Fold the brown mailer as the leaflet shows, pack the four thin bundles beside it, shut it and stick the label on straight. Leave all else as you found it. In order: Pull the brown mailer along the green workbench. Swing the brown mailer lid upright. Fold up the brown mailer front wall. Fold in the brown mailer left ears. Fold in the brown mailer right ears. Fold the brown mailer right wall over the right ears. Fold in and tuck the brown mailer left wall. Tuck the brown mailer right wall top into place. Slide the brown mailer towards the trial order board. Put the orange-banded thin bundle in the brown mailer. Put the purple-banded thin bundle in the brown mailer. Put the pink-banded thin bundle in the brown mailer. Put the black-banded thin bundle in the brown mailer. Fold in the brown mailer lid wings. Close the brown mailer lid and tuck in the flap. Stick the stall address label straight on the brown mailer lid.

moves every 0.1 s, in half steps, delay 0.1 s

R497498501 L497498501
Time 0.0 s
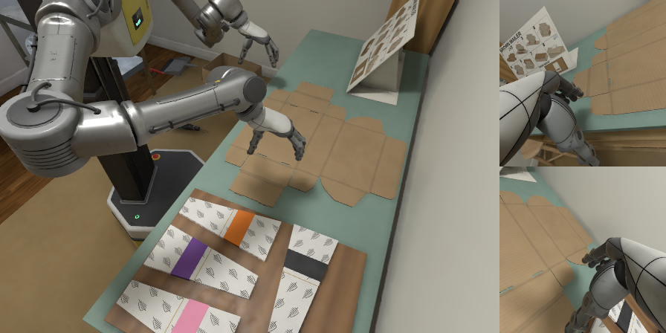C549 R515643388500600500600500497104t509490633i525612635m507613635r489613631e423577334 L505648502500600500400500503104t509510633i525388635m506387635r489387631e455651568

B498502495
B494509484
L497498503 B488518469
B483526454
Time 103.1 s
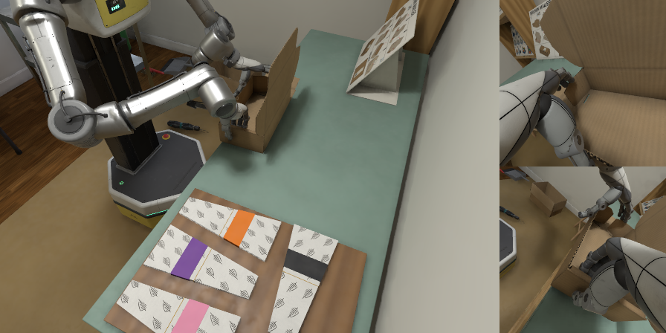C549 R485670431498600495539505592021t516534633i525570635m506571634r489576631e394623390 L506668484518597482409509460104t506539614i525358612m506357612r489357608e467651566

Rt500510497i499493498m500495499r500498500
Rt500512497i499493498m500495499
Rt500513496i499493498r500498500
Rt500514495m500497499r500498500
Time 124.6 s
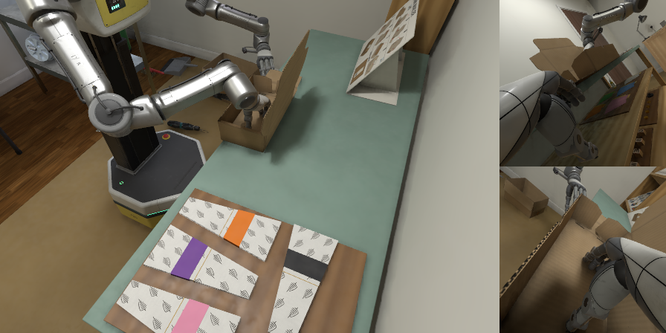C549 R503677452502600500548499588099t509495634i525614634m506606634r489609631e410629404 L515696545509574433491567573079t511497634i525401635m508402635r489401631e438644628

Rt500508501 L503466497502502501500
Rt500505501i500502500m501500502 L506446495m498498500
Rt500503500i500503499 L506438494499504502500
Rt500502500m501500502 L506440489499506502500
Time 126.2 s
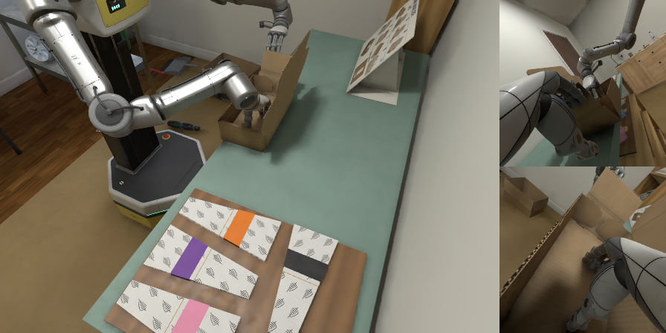C549 R503677452502600500549499587099t509495634i525613634m506606634r489609631e409629404 L519658525487575435515566573070t512491634i524405635m506404635r489403631e464631626

Rt500507501i500499500 L494472448503512499500m500498500
Rt500505501i500502500m501500502 L492476447503512499500
Rt500503500i500503499 L490482444503512499500i500498500
Rt500502500 L488490444502512501500e534496460
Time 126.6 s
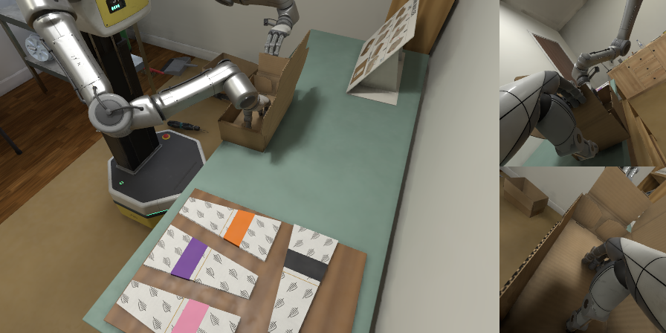C549 R503677452502600500549499587097t510496634i525611635m506607634r489609631e409629404 L518652514481576438523565573073t511494634i525406636m506404635r489403631e472630619

Rt500501500m501501501 L487500448500512500500i501497500
Ri500502499 L485512449500508500500
Rt500501500 L482524450500506500500
L485524460
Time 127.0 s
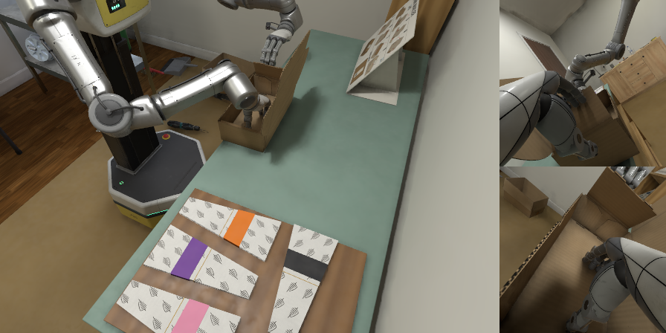C549 R503677452502600500549499587099t509495634i525613634m506606634r489609631e409629404 L515653502475576440529565571073t511494634i525405636m506404635r489403631e477630610

Rt500501501 L490514478i500497500
Li499500500
Li499501500
Rt500503501i500499501m501501502
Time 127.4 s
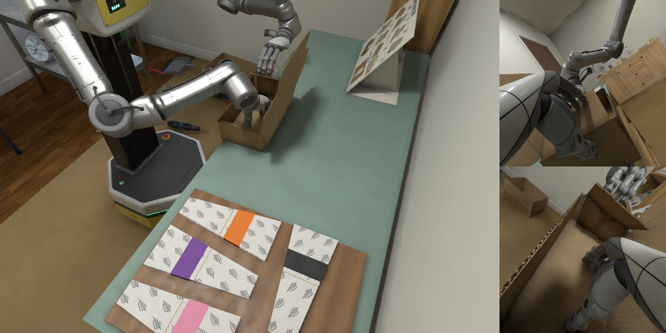C549 R503677452502600500549499587099t509495634i525614633m506606634r489609631e410629404 L513656497474576440530565570075t511494634i525402636m506405635r489403631e477633606

Rt500508501i500496502m501500502 L499502496t500498500i500502500m500502500r500503500
Rt500513501i500493502m501498502 L497508491503502499500t500501500i500499500m501500500
Rt500514501 L496512486505502497500t500491500i500504500m500503500r500505500
Rt500511501i500498500 L498514487509500497500t501476498i499513500m500507500r500504500
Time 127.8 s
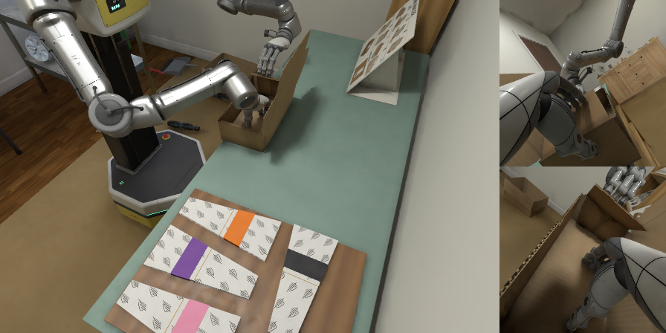C549 R503677452502600500549499587097t510496635i525611635m506607634r489609631e409629404 L513657497474577441530564570073t511493634i525404636m506405635r489405631e477633606

Rt500507501i500502499m501498501 L497514489512500495500t502472497i499516500m500508500
Rt500504501i500503500m501499502 L497516491518500491500t502466492i499520497m500514498r500505500
Rt500503500i500504499 L495516488524500489500t501477495i500513498m500508499
Rt500503501m501501502 L492516487526500489500t501480495i500513498m500510499r500506500
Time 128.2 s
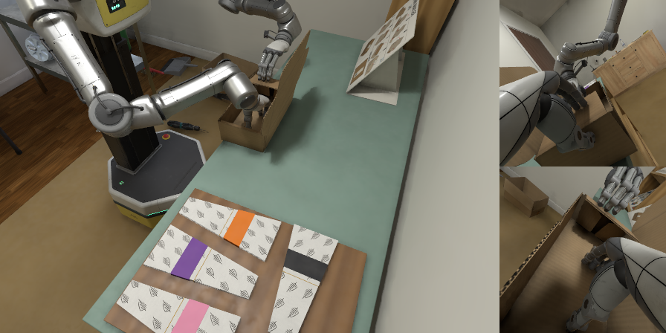C549 R503677452502600500549499587097t510495634i525610635m506607634r489609631e409629404 L513660496478583448533556576045t514477633i524417635m507414634r489410631e480631605

Rt500502501i500502499 L490516484526500489500t500489498i500505499m500504500r500507500
L492522487526500489500t499496500i500501500m500501501r500508500
Rt500504501 L492530491524502489500t499501500i501497501m500498501e520482490
Rt500508501i500497501m501500502 L494538494524502491500t499501500i501496502
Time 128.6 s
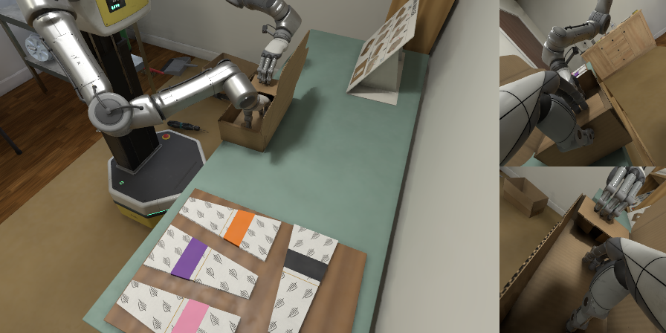C549 R503677452502600500548499587099t509495634i525613634m505606634r489609631e409629404 L513661495485592465536538585035t515474633i524423633m507422633r489418631e485625604

Rt500513501i499494501m501498501 L495544496523500493500t499500500m500497502
Rt500513501 L496546499521500492500t499499500
Rt500510501i500498500m501498501 L497548501521500492500t499499500i500501501
Rt500507501i500502500m501498502 L499552504523500493500t500497500i500503501m500499505r500502500
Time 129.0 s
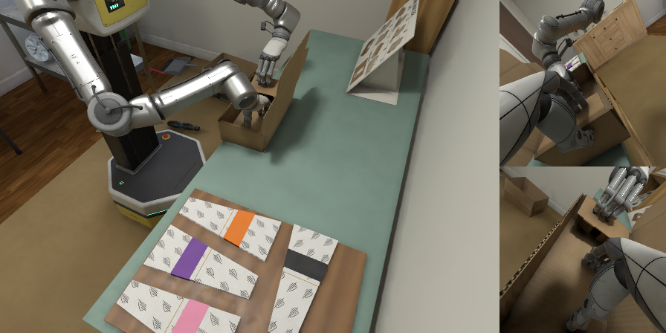C549 R503677452502600500548499588095t510496634i524608635m505608634r489609631e410628404 L513661495490596475539527588039t514476633i525418634m507422630r489421631e488621603

R503504497500500500500t500504501i500504500m501499502 L503502497500500500500t500496500i500504501r500503500
Rt500504501 L505504497500500500500t500496500
Rt499503501 Lt500493499i500505500m500501502r500503500
Rt499503501 Lt500492499i499505500m499503501
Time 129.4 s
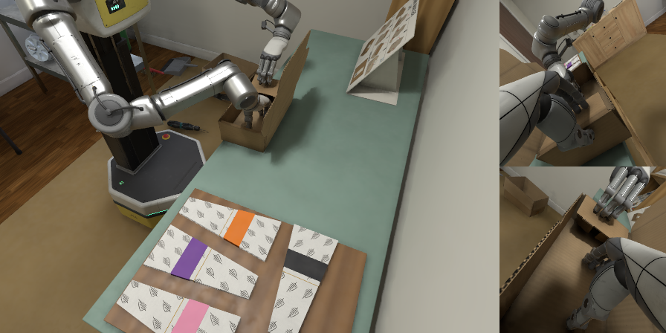C549 R504677451503600500548499588096t510498635i524612635m507607635r489609631e410629404 L514661494490596475539526588038t514475634i525421635m507421634r489424631e489621603

Lt500491498i499506499m499505500r500502500
Rt499503500 Lt500490498i499507499r500502500
Rt499508500i500497500m500498500 Lt501488497i500508498m500506500
Rt500512501i500494501m500496501 Lt501487497
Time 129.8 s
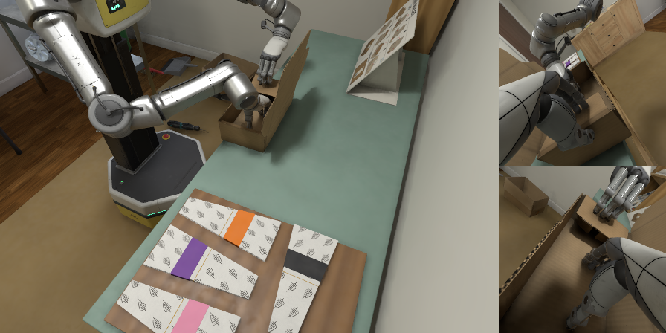C549 R504676451503600500548499588095t510499635i524612635m507607635r489609631e409628404 L514660495491597477539525589037t515474634i525421635m507421634r489426631e489620603

R497506501t499510501i500497500m500497500 Lt501486497i500509499
Rt499505501i500501500m500498501 Lt501485497i499508499m500506500
Rt499500500i500504499m500499500 Lt501484496i499509498m499507499
Rt499499499 Lt501482496i499511498m499508499r500501500
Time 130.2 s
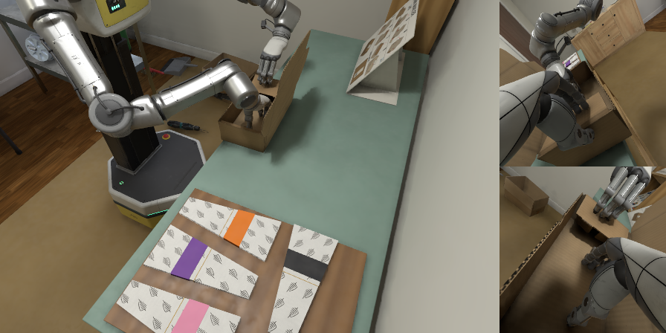C549 R504676451503600499548500588090t510502635i524608635m507607635r489609631e410628404 L514660495491597477539525589035t515473634i525423635m507421635r489427631e489620603

R496510499t499497499i500503499m500501500 L497508501499500502500t501483496i499510498
R496518499t499496499i500503499 L500506506485500508500t500490498i500506499m500505500r500498500
R496524499 L501504511475500513500t499500500i500499500m500501500r500494500
Rt499496500 L499502510470500516500t499506500i500494500m500497500r500492500
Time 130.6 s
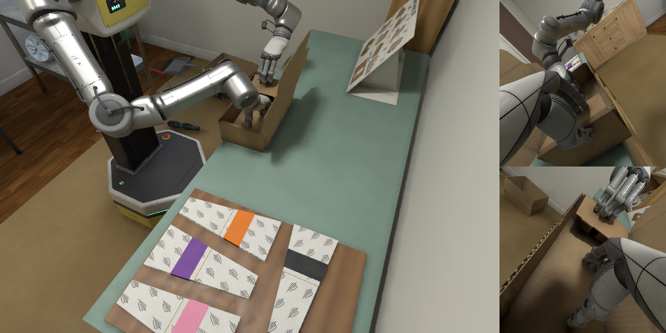C549 R504676452503600499548499588093t510499635i524612634m507606635r489609631e410628404 L514660495489595472538531587031t515472634i524426635m506423635r489427631e487622604

R495524496i500501500 L498500506470500514500i500495501m500498500r500496500
Rt499497499m500504501 L501500504473500512500t499509500i500495500m500495500r500495500
R494524494t499501499i500499500m500503501 L501500503476500511500t499503500i500499500m500497500r500498500
Rt500505500i500496501m500502501 L500500500480500510500t499504500i500496500m500494500r500495500
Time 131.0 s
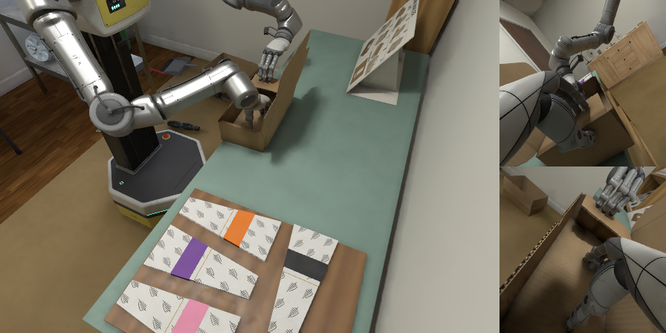C549 R504677452503600499548499588095t510498635i524614634m507604634r489609631e410629404 L513660496479585452534553578042t514478634i525420635m506421635r489420631e481628606

Rt499504500i500498500 L500502500485500508500t500501500i500498500r500498500
Rt499502500m500502501 L499502497488500505500t499505500i500495500m500493500r500495500
Rt499500500i500502499 L499502496492500504500t499508500i500493500m500491500r500493500
Rt499499500i500502500m500503501 L499502497497500503500t499509500i500493500m500494500
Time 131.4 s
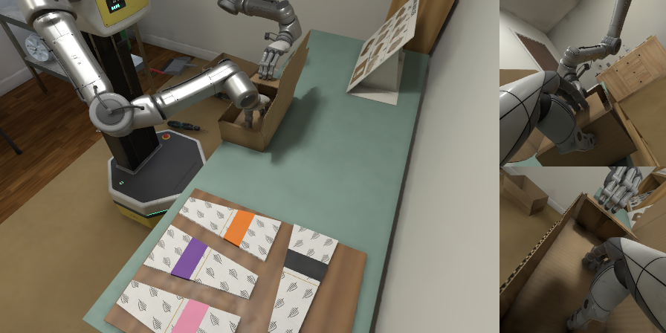C549 R504677452503600499548500588094t510498634i524611634m507605634r489609631e410629404 L513659496475577441531564570051t513482634i525417635m506414635r489416631e478633605

Lt499505500i500495500m500499500
Rt499498500 L499500497t500501500i500497500
Lt500498500i500499500
Ri500501500 Li500501500m500502500
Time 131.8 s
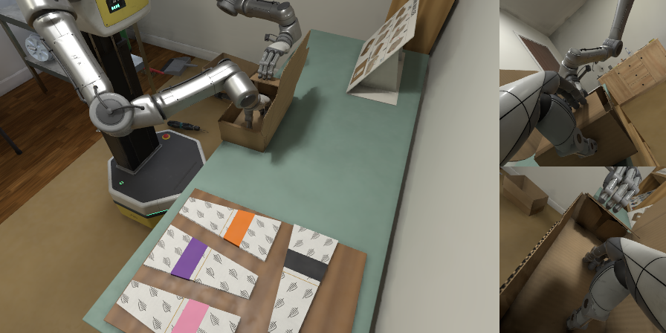C549 R504677452503600499548500588095t510498635i524613634m507605634r489609631e410629404 L513660496473575440530566569065t512490634i525410635m506409635r489410631e477634604

hold
hold
Rt499497499
Lm500501501
L499502496
